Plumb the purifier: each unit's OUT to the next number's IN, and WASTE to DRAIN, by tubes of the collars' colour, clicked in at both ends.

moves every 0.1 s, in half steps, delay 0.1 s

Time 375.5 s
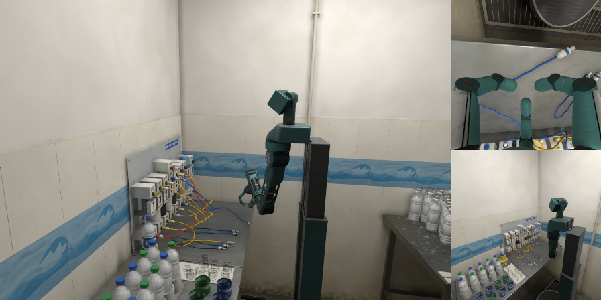C512 R539698705476597491445478419030t500476636i520512636m480511636e560671641

hold
hold
hold
hold
R500496500
R500484500e500484500
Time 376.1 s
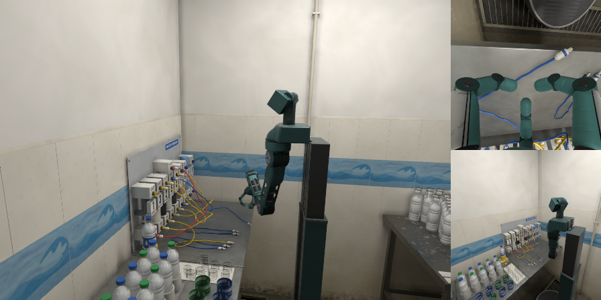C512 R539698705476597490445478420030t500476636i520512636m480511636e560671641

R500468500e500466500
R500452500e498454501
R500444500e499452506
R500446500e498454504
R500452500e500456503
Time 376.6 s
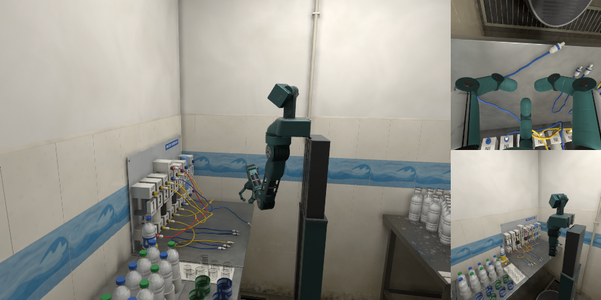C512 R539686705476597490445478419030t500476636i520512636m480511636e560660642

R500458500e500458500
R500458500e500458500
R500462500e502458499
R500468500e501458494
R500484500e502470493
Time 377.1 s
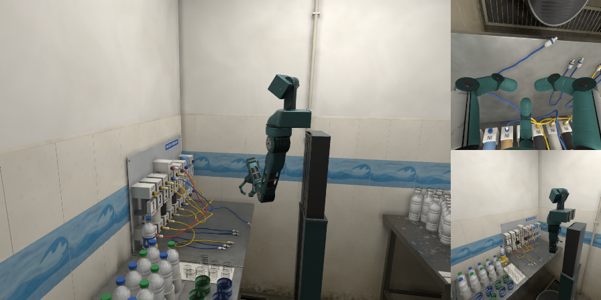C512 R539676705476597490445478419030t500476636i520512636m480511636e560649641

hold
hold
hold
hold
hold
B505500492
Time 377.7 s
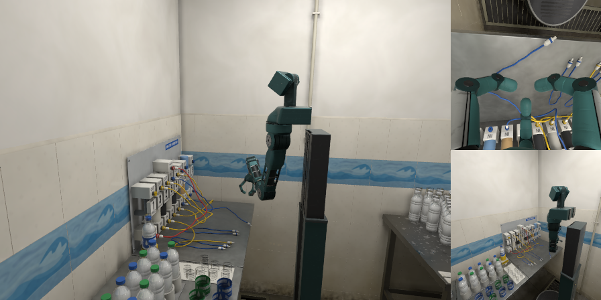C512 R539675705476597490445478419030t500476636i520512636m480511636e560648641

B515500475
B527499456
R494500502 B533498445
B531498447
B523499462
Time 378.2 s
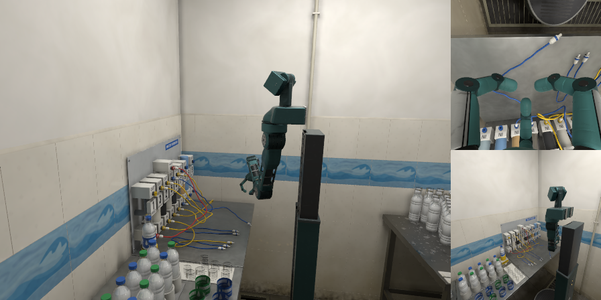C512 R540675712475597493435478427030t500476636i520512636m480511636e553648647

B511500482
R510498495
hold
hold
hold
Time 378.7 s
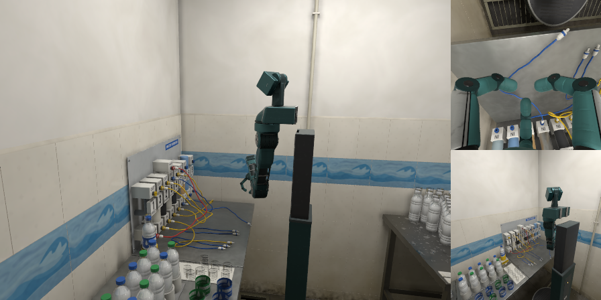C512 R542675714475597494432478430030t500476636i520512636m480511636e551648648

hold
hold
hold
hold
R501498499
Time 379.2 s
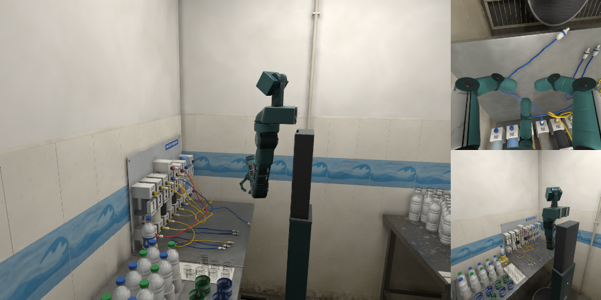C512 R541675715475597494432478430030t500476636i520512636m480511636e551648648

hold
R498510493497504500500
R502526477493510499500
R508548456484516499500
R510564439479522497500
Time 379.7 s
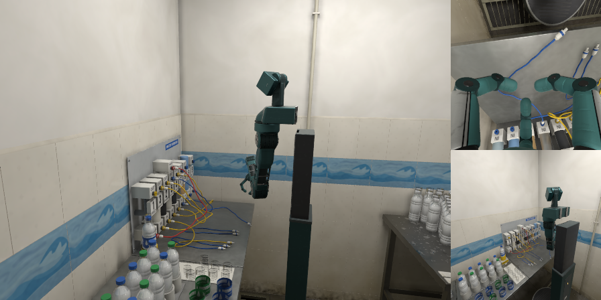C512 R541679712475596492429476434030t500476636i520512636m480511636e551649645

R511574429476526497500
R509576427476526497500
R508578429476526497500
R504580430477526495500
R498572436479524497500
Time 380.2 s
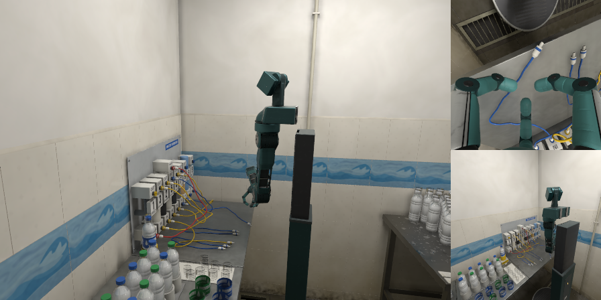C512 R543698693473594478416466458030t500476636i520512636m480511636e553651633

R496554451483518498500
R496530472490510499500
R497512489496504499500
hold
R500500500
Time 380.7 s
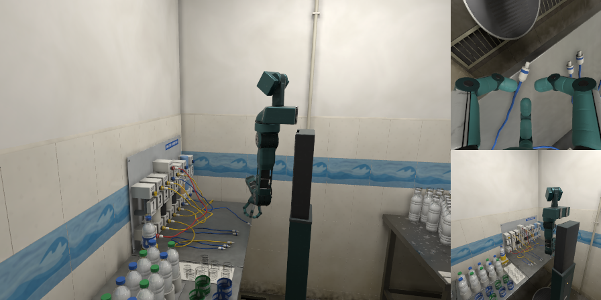C512 R542708684472591471411463471030t500476636i520512636m480511636e553652631

hold
R496508496504498493500
R488520492509496478500
R482530487513496468500
R479534484515494465500
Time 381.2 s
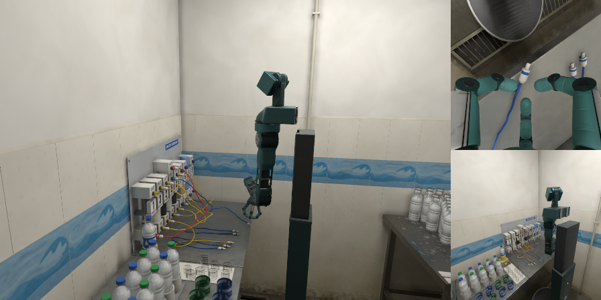C512 R541711683481595474409473469030t500476636i520512636m480511636e552652628

R485534487515494468500
R495532493514494472500
R500528497509496478500
R501520499505498486500
R500510500
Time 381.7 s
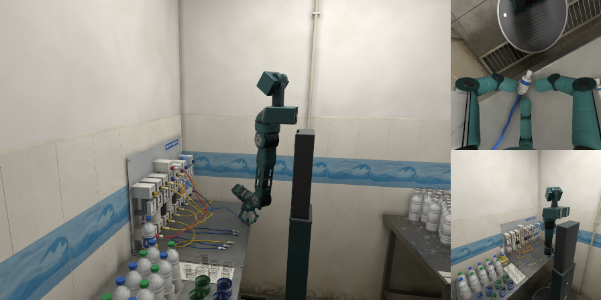C512 R540719681507599484407500463030t500476636i520512636m480511636e551652627

R500504500501500499500
hold
hold
Rt500504500i496498500m504498500
R500502500
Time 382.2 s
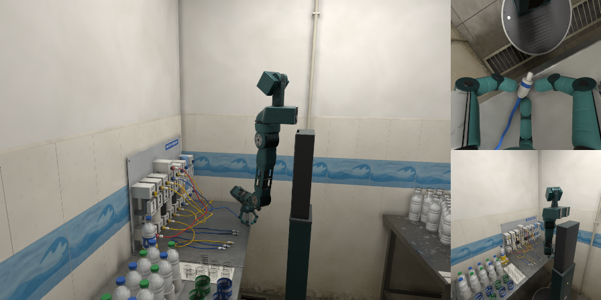C512 R540719681508599485407502463029t500477636i520511636m481511636e551652627

Rt500504500i496498500m504498500
Rt500504500i496498500m504498500
Ri496498500m504498500
Rt500498500i498499500
Rt500498500i500500499m504498500
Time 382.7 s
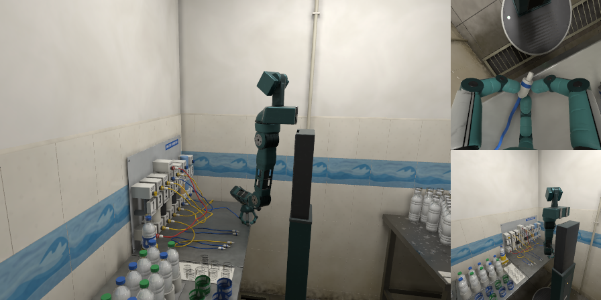C512 R540720681508599485407502463019t500481637i515509637m486508636e551652627

Rt500507496i491495494m508495495
Rt500514491i483490487m515491487
Rt500515491i483490487m515491486
Ri485492489m512493490
R500500500t500514492
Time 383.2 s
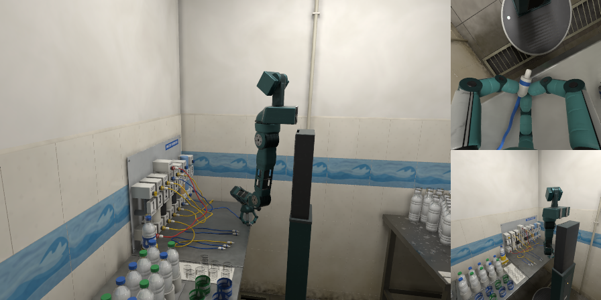C512 R540720681508599485407502463012t500481636i511506635m491505634e551652627

R500502500t500515492
Ri487492488m512493490
R500502500
R500502500
hold
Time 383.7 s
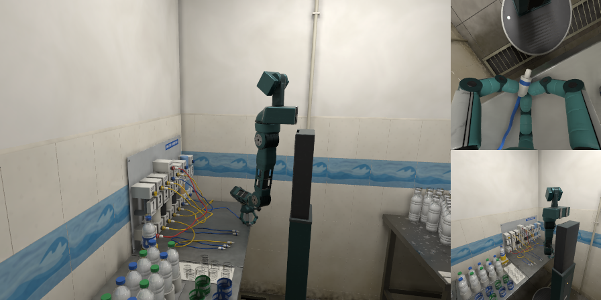C512 R540720681508599485407502463012t500481636i511506635m491505634e551652627

Rt500516491i485491487m513492489
Rt500518489i483490485m515491487
Rt500520487i481489482m517490484
Ri480489481m518490483
Rt500519488i482490483m516491485
Rt500520487i482489481m517490484
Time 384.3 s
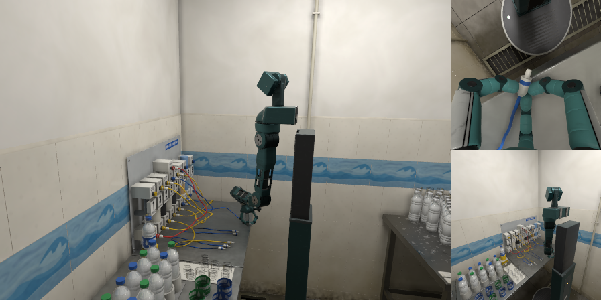C512 R540720681508599485407502463011t500481636i510506636m491505634e551652627

Rt500521487i481489480m518490483
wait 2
R496480513503502503500
R493454529509506505500
R487426550516512512500t500519488i482490482m517490485
R480410560521516516500t500516491i486492487m512493490
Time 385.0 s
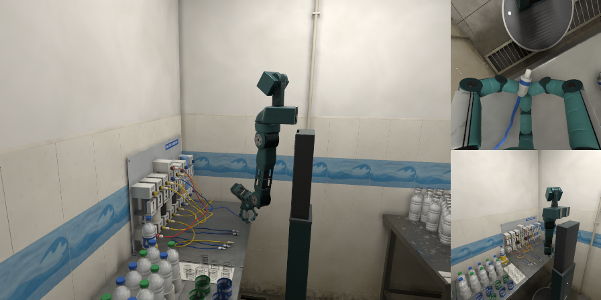C512 R538712687503600491406500467011t500481636i510506636m491505634e551652628

R472408566528524523500
R465416568534532528500
R459428563536536532500t500517490i485491486m514492488
R457434553534538534500t500519489i483490484m516491486
R458436540534540537500t500518489i484491484m515491487
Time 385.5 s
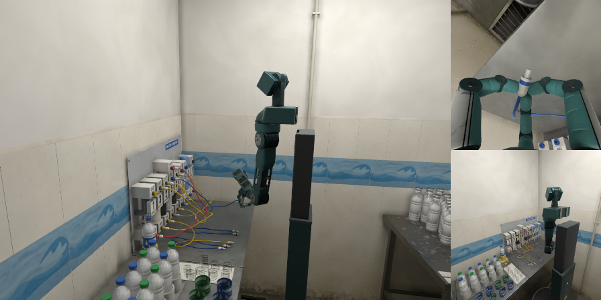C512 R529691704481596522402482492011t500481637i510506636m491505634e549651632

R462434530533540538500t500516491i486492487m513493489
R465432517530538541500
R467428510529536542500
R465426509528536544500
R461422510525538547500
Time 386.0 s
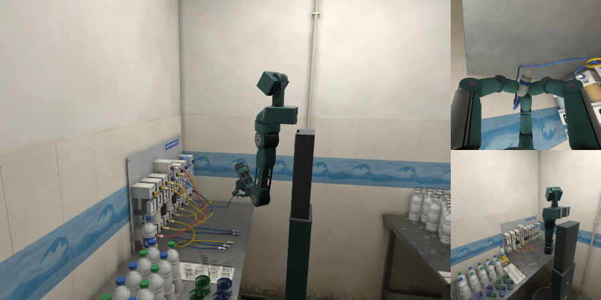C512 R519672710463574556416448514011t500481637i510506636m491505635e551652628

R457426518522538547500
R452430524518538549500
R442434534512538549500
R434438543509540549500
R422444556502538548500
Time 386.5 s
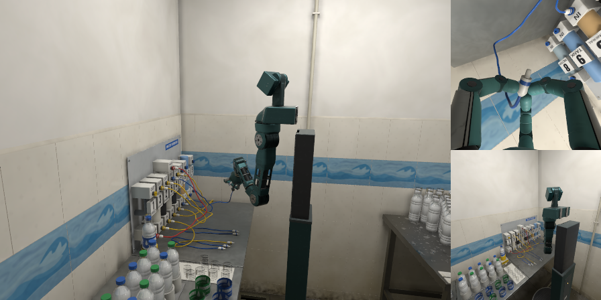C512 R505654718461548579452416527011t500481637i510506636m491505635e547651632

R415450564497534545500
R408454568491530543500t500517490i485491486m514492488
R407460567488528540500t500519488i483490483m516491485
R403462563482526538500t500520487i481489481m517490483
R398464553478526534500t500521486i480489480m518489482
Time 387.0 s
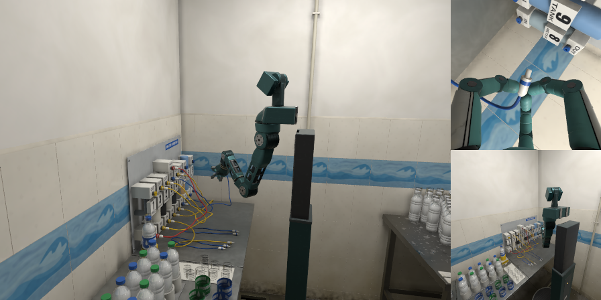C512 R482642735468541585495409542010t500481636i510506636m491505634e531643651

R391466536470530533500
R388474517463534529500
R381486497458538519500
R383498486458538511500
R404504486467530500500
